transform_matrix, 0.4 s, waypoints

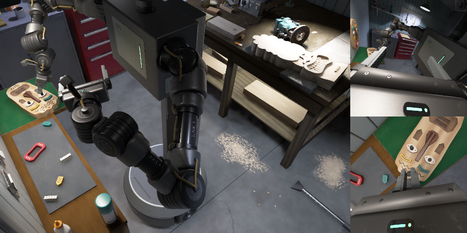R 442 -433 136, 39 -19 -90, -44 -90 0, 12. L 360 131 549, -35 -94 -7, -93 34 12, 110. Base. Camera 534 790 1056, -42 -53 -74, -79 61 0
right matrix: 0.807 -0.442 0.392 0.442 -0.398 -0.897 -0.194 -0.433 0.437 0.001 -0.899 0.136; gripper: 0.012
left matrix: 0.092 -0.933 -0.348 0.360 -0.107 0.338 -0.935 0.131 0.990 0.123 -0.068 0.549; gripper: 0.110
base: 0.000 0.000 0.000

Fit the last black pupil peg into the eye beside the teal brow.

right matrix: 0.728 -0.585 0.357 0.436 -0.525 -0.811 -0.257 -0.504 0.440 0.000 -0.898 0.114; gripper: 0.000
left matrix: 0.092 -0.933 -0.348 0.359 -0.107 0.338 -0.935 0.131 0.990 0.123 -0.069 0.549
